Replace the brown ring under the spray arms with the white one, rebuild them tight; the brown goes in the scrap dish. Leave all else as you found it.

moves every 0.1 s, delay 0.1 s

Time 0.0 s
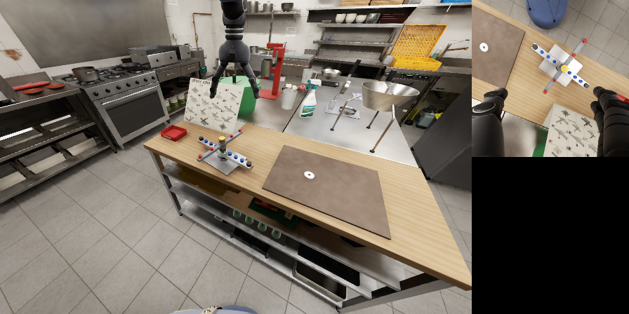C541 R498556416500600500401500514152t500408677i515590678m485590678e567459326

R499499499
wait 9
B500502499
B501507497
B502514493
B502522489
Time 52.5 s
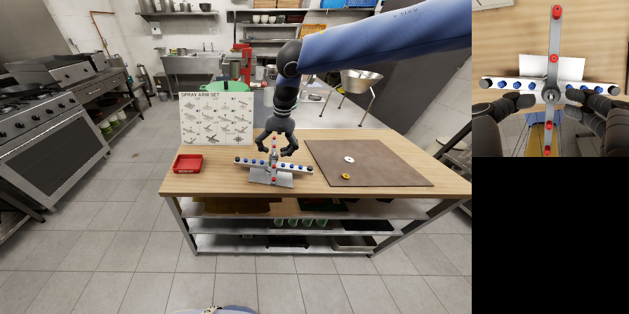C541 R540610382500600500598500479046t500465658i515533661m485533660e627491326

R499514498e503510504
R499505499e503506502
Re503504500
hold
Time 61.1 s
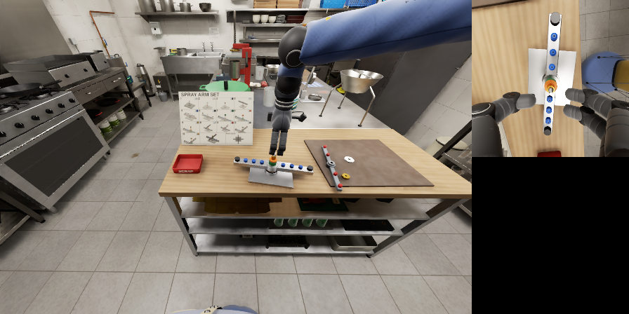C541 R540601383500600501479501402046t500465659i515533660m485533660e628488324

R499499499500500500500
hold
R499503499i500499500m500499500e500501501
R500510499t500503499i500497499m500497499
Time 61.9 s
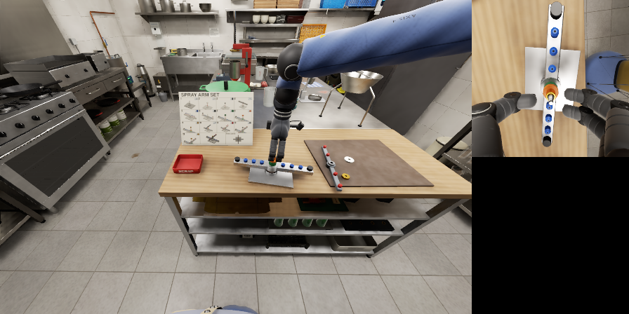C541 R541612383500600500479500402042t500467659i515531660m485531659e628493326

R499524499e500514507
R498516498e501511505
R499508498
R499502499
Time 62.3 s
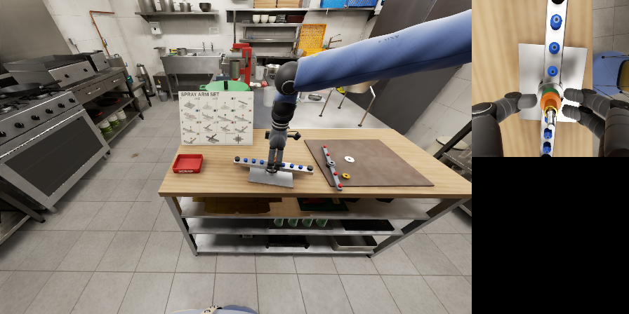C541 R540622382500600500479500402041t500467658i515531660m485531659e628498330

hold
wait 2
Rt500505500i500496500m500496500
R499498499500501500500
Rt500505500i500496500m500496500
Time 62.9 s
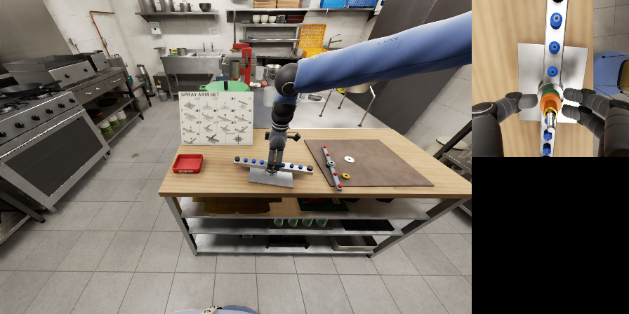C541 R540622382500600500479500402037t500469659i515529660m485529660e628499330

R499499499500500500500t500503500i500496501m500496501
Rt500503500i500496501m500496501
Ri500495500m500495500
Rt500498500i500495500m500495500
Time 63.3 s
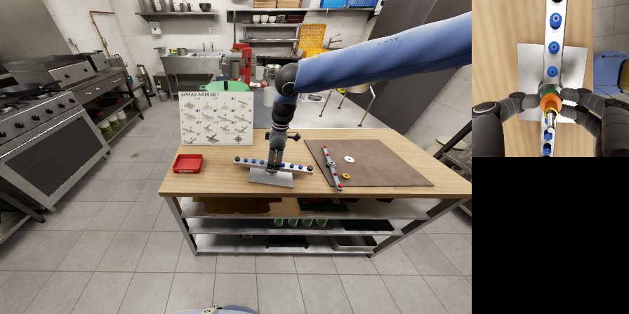C541 R541622382500600500479500402028t500473659i515524660m485524660e628499330

Rt500497500i500495500m500495500
Rt500501499i500499499m500499499
Rt500506498i500499499m500499499
Rt500509497i500497498m500497498
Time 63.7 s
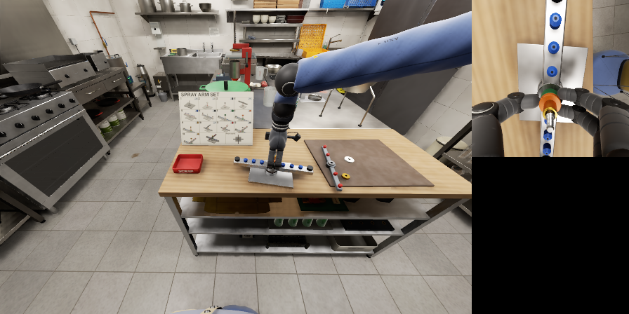C541 R540622382500600500479500402027t500472659i515521660m485521660e628499330

Ri500496498m500496498
R499497499t500508497i500494497m500494497
R499490499i500493497
R499481499
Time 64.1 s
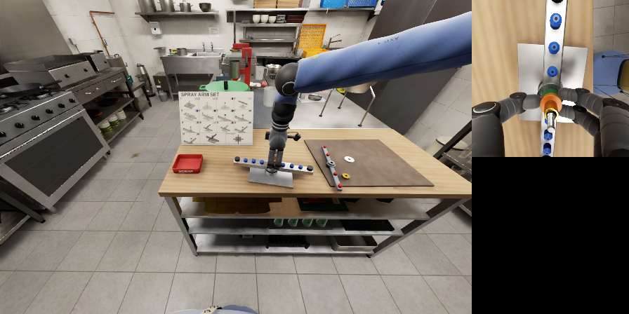C541 R541622382500600500479500402024t500475658i515522660m485522660e628499330

R499472499m500493497
R499465499
R499462499e498480489
R500463499e497478488
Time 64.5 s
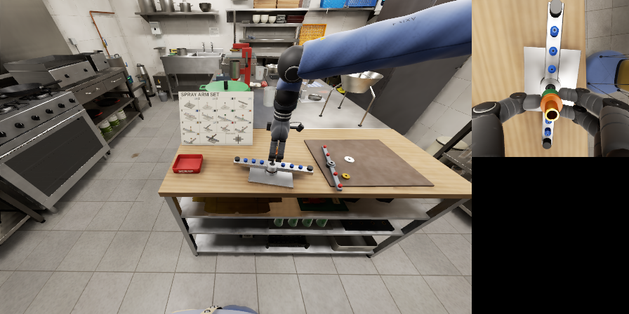C541 R540610382500600501479501402024t500475658i515522660m485522660e629494326

R504469499e498476485
R511477500e500476483
R524488501e510487482
R535497501e521500483
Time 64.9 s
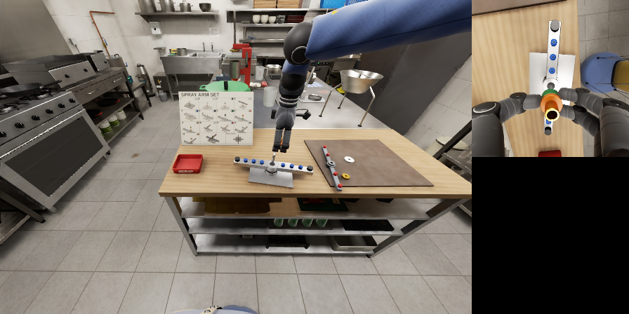C541 R544598383500600501479501402024t500475658i515522660m485522660e628483320

R546504501e529509482
R552506501e532511480
R553507501e531512479
R552506502e529512479
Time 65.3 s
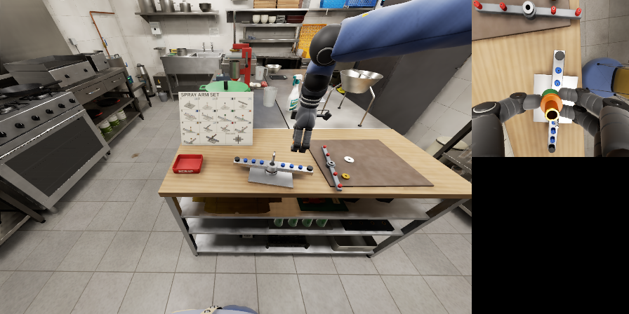C541 R562600383499600500479500402024t500475658i515522660m485522660e639484311

R553506502e527512479
R553506501e526513480
R553507501e525513480
R553507502e523512480
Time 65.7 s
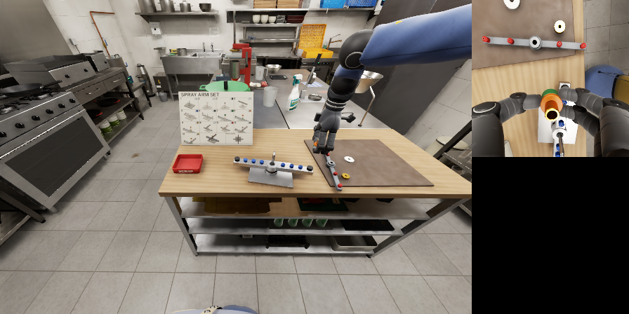C541 R588604384499600500479500402024t500475658i515522660m485522660e652489301

R553506502t500506498e521512481
R553506502e519512482
R553506502e521519484
R552506502
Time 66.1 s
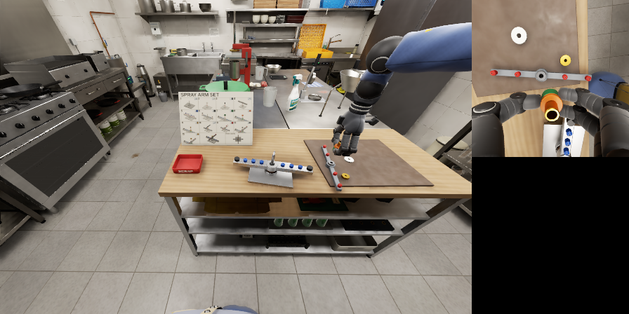C541 R612607385499600500479500402024t500475658i515522660m485522660e661494292

R553507502
R554507502
R553506502e511510488
R553506501e509508490
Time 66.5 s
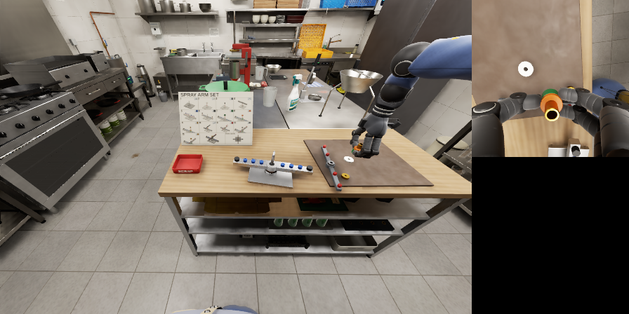C541 R633611386499600500479500402024t500475658i515522660m485522660e669501285

R553505502e509510492
R551506502e507511495
R545511502e505511498
R537517501e505513501
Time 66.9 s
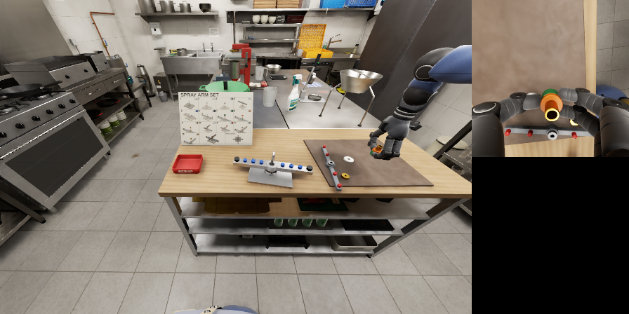C541 R659615386499600500479500402024t500475658i515522660m485522660e672505281

R523526501e506518504
R511536500e507525506
R503536500e507528506
R500530500e508530504
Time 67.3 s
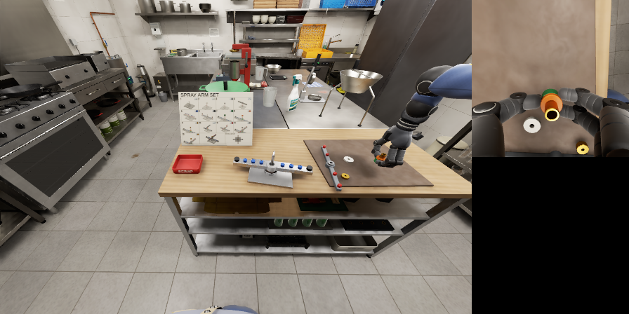C541 R668629387500600499479499402024t500475658i515522660m485522660e675512281

R498519499e506523502
R498511498e502512503
R498503499
hold
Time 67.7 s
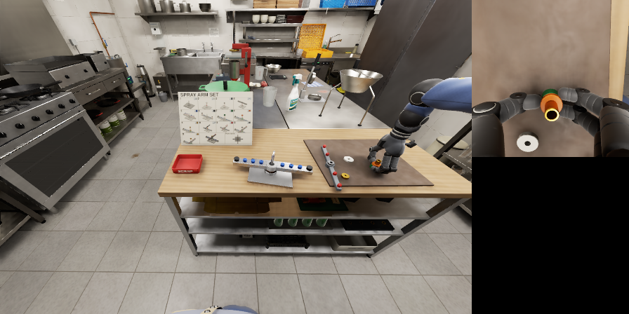C541 R668637387500600500479500402024t500475658i515522660m485522660e677520282

hold
Rt500504499i500494497m500495497
Rt500501500i500498499m500498499
Rt500499500i500501500m500501500
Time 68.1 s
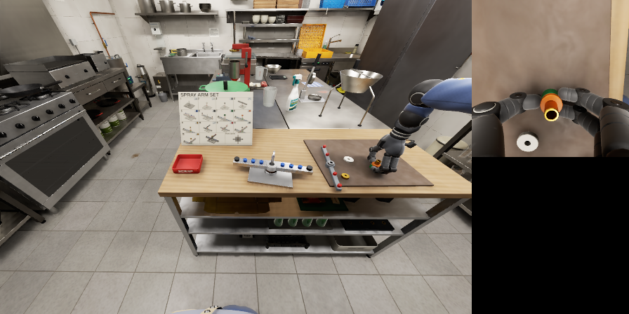C541 R668637387500600500479500402024t500475658i515522660m485522660e677520282

R499498499t500498499i500502500m500502500
R499491499t500497499i500504500m500504500
R498480499t500496500i500505500m500505500
R497466499t500492501i500511500m500511500
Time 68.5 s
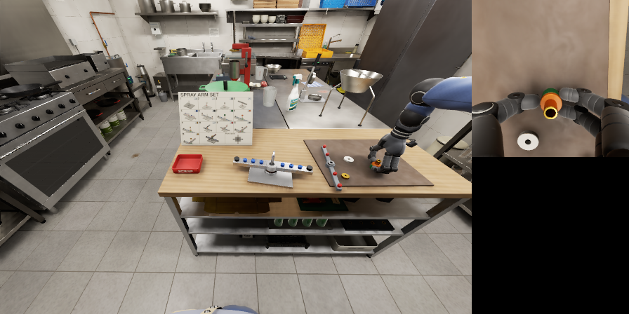C541 R668636386500600500479500402029t500472658i515524660m485524660e677520282

R495457499i500509500m500509500
R487458499e494483501
R477465499t500499500e493484503
R463475498e493488506
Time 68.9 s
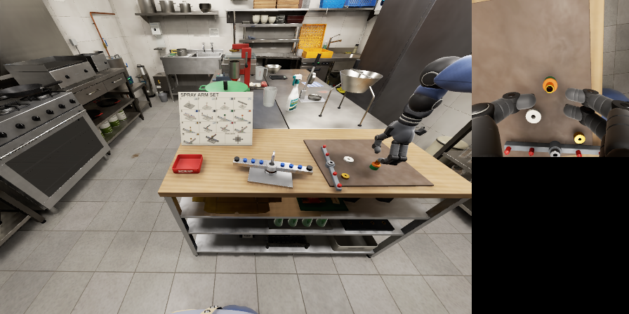C541 R664618387500600501479501402047t500464659i515534660m485534660e676514279

R452485497e493492509
R446490496e492493511
R444492496e491494513
R443492497e490494515
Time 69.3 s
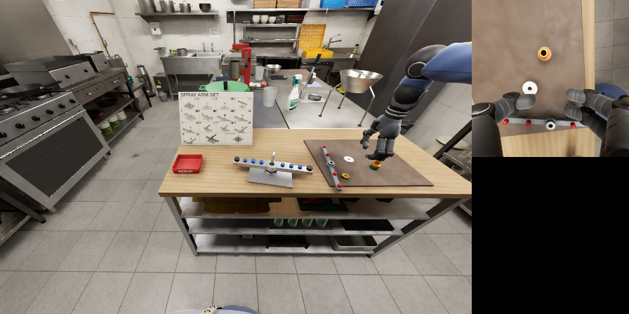C541 R644612386501600501479501402047t500465658i515534660m485534660e673508282

R443493496e489494517
R442493496e487494519
R443493496e486494519
R443493497e481485519
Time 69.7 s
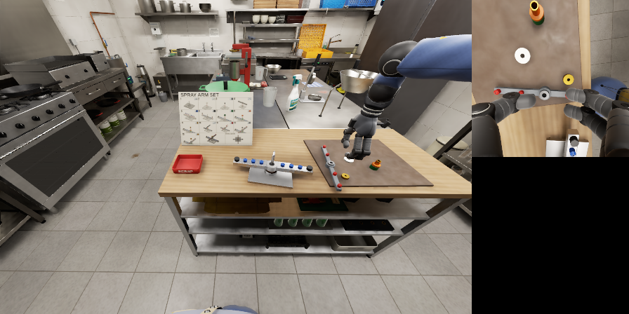C541 R623610385501600500479501402047t500465658i515534660m485534660e668505289

R443493497e476477520
R442492497e476481521
R442493496e478489522
R444493496e478493523
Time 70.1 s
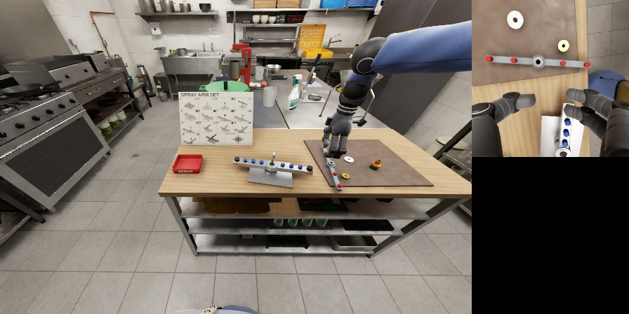C541 R595607384501600501479501402047t500465658i515534660m485534660e659496297

R444493496e478494523
R443493496e475494525
R443493497e473494525
R443492497e471494525
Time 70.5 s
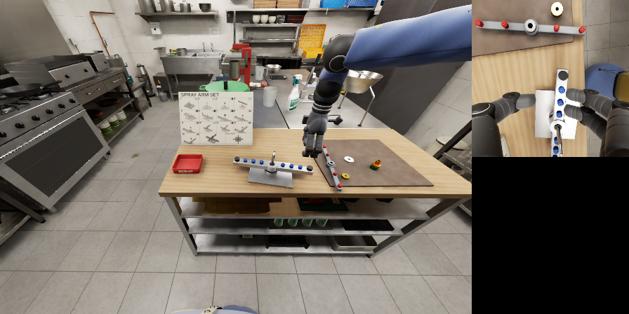C541 R575605383501600500479501402047t500465658i515534660m485534660e648491308

R444493496e470495524
R447493496e471495522
R454494497e474497520
R465495498e480499515
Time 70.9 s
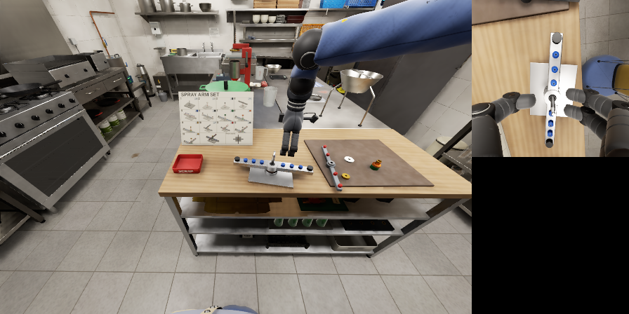C541 R549602382501600500479501402047t500465658i515534660m485534660e634487318

R477497498
R489498498
hold
hold
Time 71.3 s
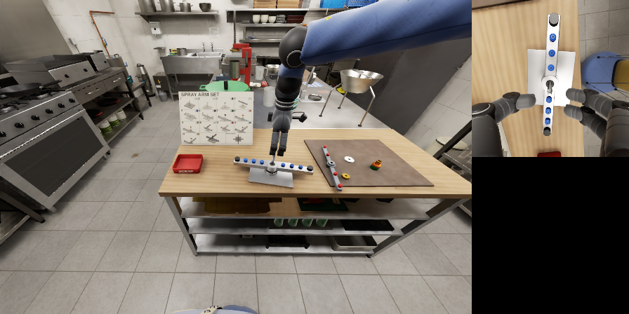C541 R541602382500600500479500402047t500465658i515534660m485534660e628486323

R499505500t500498503i500504506m500504506
R499513500t500496505
R499524499t500497504
R499531499i500501501e501518511
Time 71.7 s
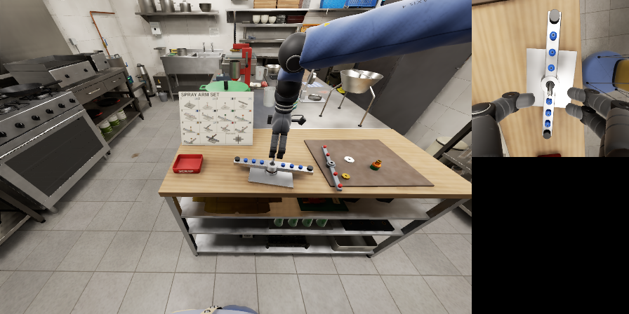C541 R541606382500600500479500402054t500462662i515538666m485538665e628488324

R499535499e500520512
R499536499e502522512
R499532499t500499500e501521511
R499525499t500499501
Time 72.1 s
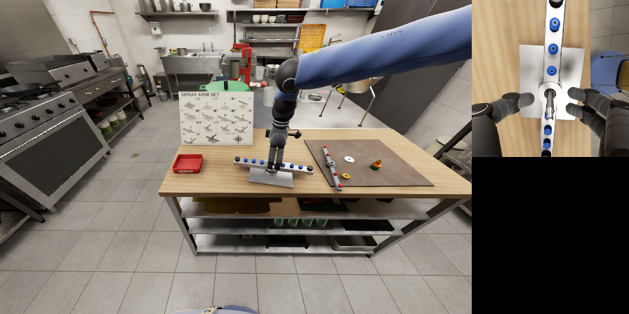C541 R541621382500600500479500402055t500461663i515539666m485538666e628496329

R499516499
R499510499
hold
hold
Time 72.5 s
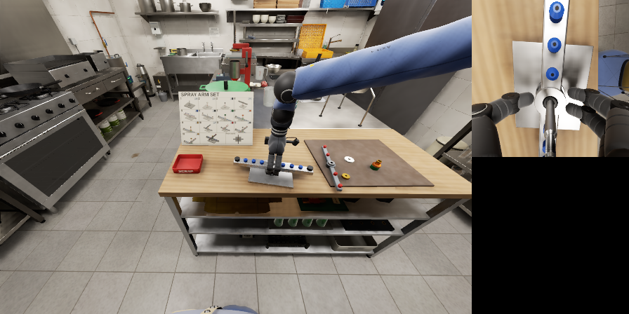C541 R541628382500600500479500402056t500460664i515539666m485538666e628501331

R499499499
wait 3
Rt500505494i500495494m500495494
hold
Ri500495496m500496496
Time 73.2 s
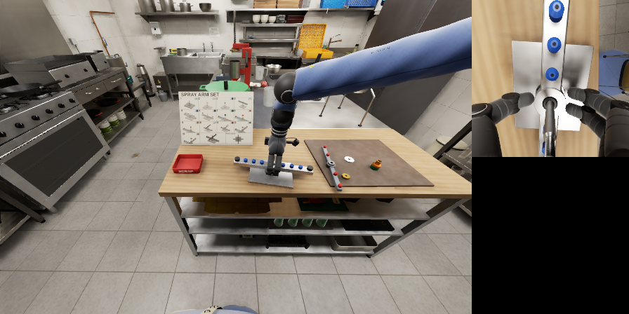C541 R541629382500600500479500402053t500462663i515537664m485537665e628501332

Rt500497504i500496499m500496499
Ri500495500m500495500
Rt500499503i500499500m500499500
Rt500506498i500497498m500497498
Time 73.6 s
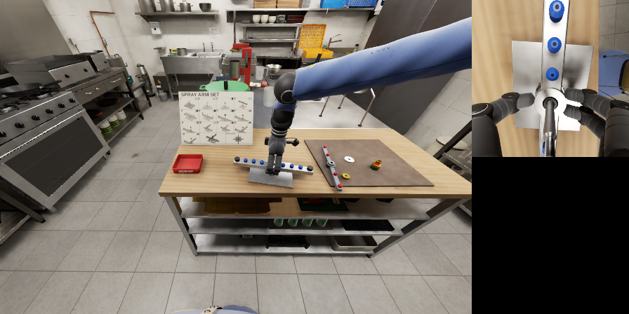C541 R541629382500600500479500402048t500461663i515531661m485531661e628501332

Rt500512496i500494497m500494497
Rt500514495i500491496m500491496
hold
Rt500512493i500490497m500489497
hold
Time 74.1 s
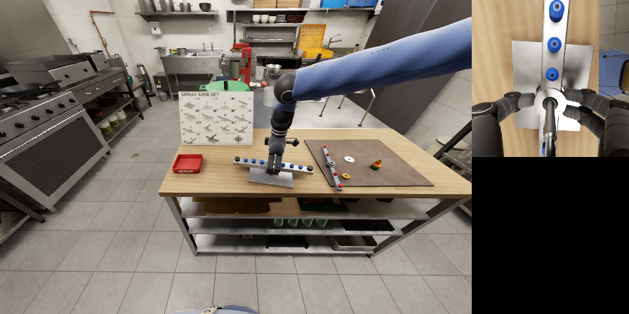C541 R541629382500600500479500402043t500465662i515530659m485530659e628501332

Ri500490497
R499497499
hold
hold
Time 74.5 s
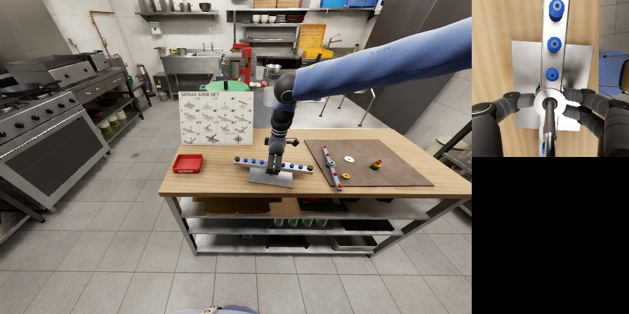C541 R541629382500600500479500402043t500464661i515529659m485530660e628501332

hold
R498489499
R498479499
R499470499
R500463499e500481489
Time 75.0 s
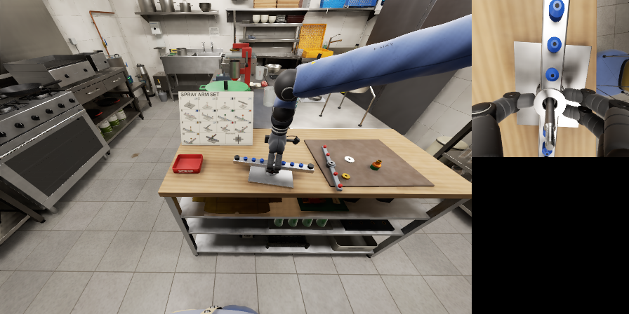C541 R540625382500600500479500402043t500464661i515529659m485530660e628499330

R499461499e499480489
R498461499e499481489
R499462499e499482489
R501463500e499483489
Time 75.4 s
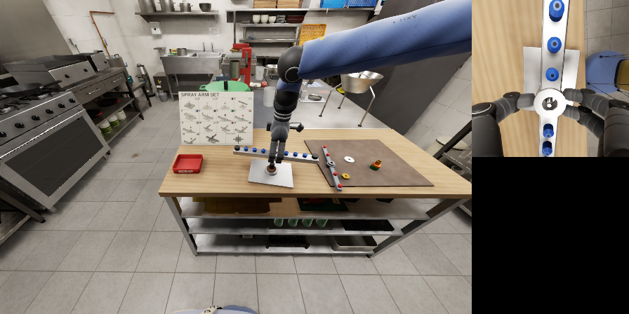C541 R540610382500600501479501402043t500464661i515529659m485530660e628491325

R506469502e502487489
R514477503e507493489
R526488506e514499488
R538497510e520505487
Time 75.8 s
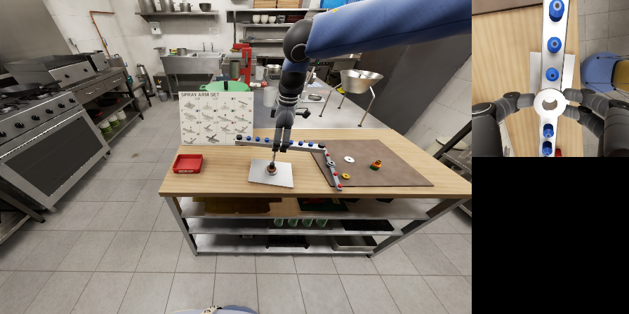C541 R544597383500600501479500402043t500464661i515529659m485530660e630484320

R547501513e523508486
R550501514e524509485
R551501514e523509485
R552502514e521509486
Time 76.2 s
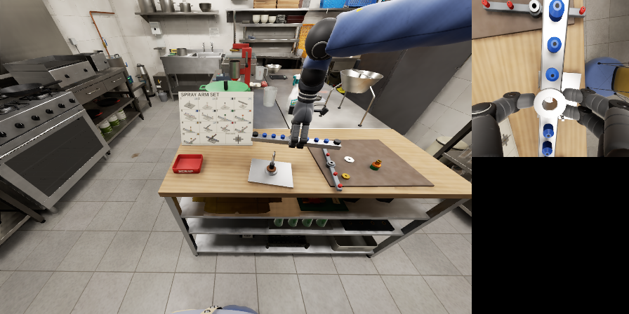C541 R563598388499600500479500402043t500464661i515529659m485530660e639487313

R552502514t500512495i500490496m500490495e519509487
R552502514e518509488
R552503514e516510490
R551504514e514510491
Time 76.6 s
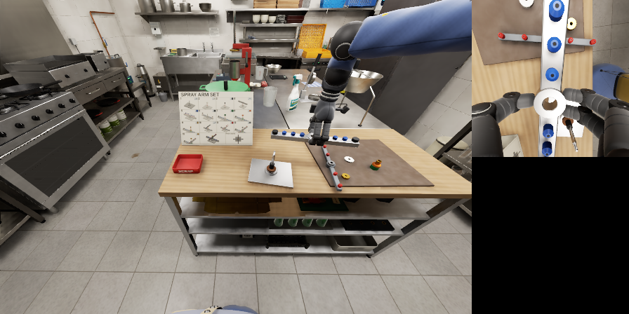C541 R586599394499600500479500402043t500464661i515529659m485529659e648490306

R551506514e512510493
R551506514e511510495
R551507514e509511498
R551507514e508511499
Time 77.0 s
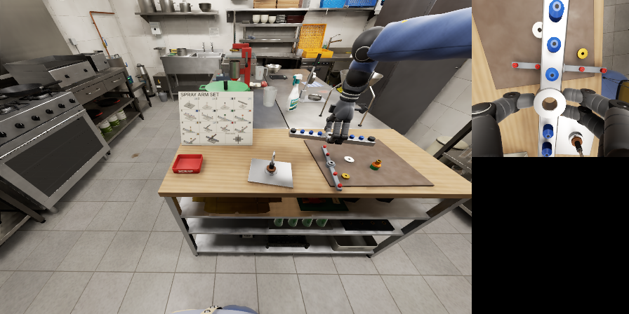C541 R609603400499600500479500402043t500464661i515529659m485529659e653494302

R551507514e506511500
R551506514e504510502
R551507514e502511505
R551506515e501511507
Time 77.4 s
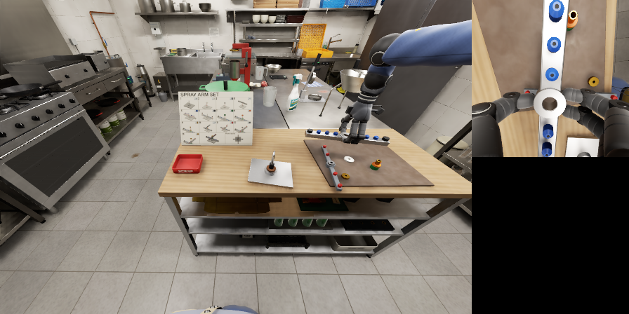C541 R632607406499600499479499402043t500464661i515529659m485529659e656498301

R551507514e499512510
R551507514e498512512
R551507514e496514515
R548507514t500512496m500490496e494515517
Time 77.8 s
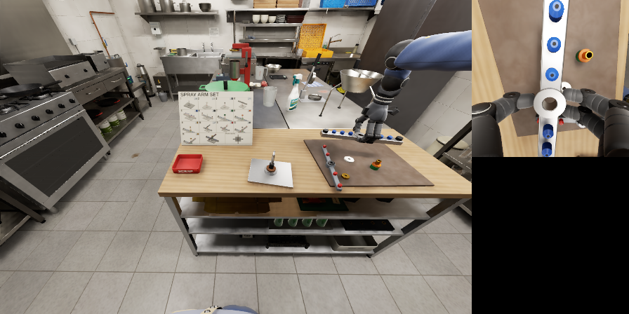C541 R652610411499600499479499402043t500464661i515529659m485529659e656502304

R541510512e493516518
R531516509e495519517
R519526506501500499500e503531513
R508535502
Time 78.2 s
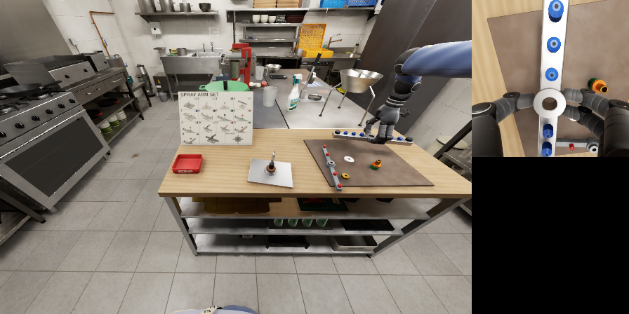C541 R674617417499600499479499402043t500464661i515529659m485529659e655507310

R502536500
R498529500
R497518499
R498510498e502516505
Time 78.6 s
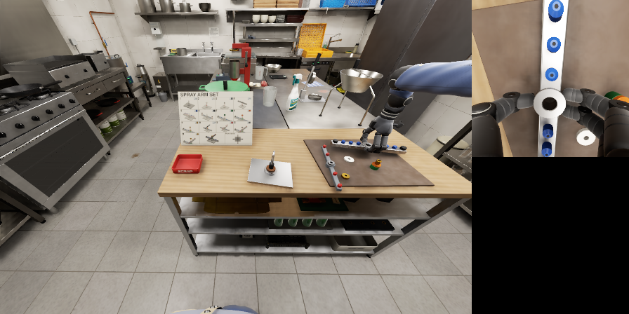C541 R676632418500600500479500402043t500464661i515529659m485529659e657518312

R499503499e501514505
hold
hold
hold
